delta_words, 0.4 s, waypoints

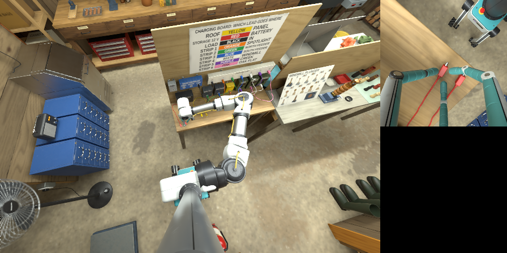R -46 1018 449, 0 100 0, -92 0 -40, 26, tips 0 -19 199, 17 10 199, -17 10 199. Base. Camera 1046, 0 93 37, 100 0 0

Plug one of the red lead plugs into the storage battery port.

R down 16 away 1 tipaway 0 close 7t500504500i496498500m504497500
